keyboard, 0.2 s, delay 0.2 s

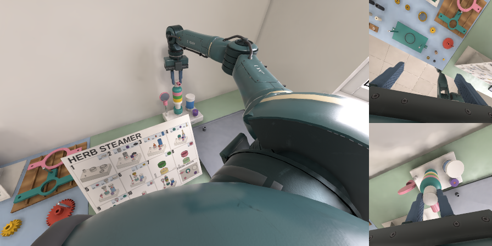R -42 318 624, -1 100 1, 95 1 31, 28. L -547 143 -31, 0 100 0, 73 0 68, 110. Base. Head -43 46. Camera 590, 0 72 70, 100 0 0

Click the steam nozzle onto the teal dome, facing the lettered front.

R> f7 x8
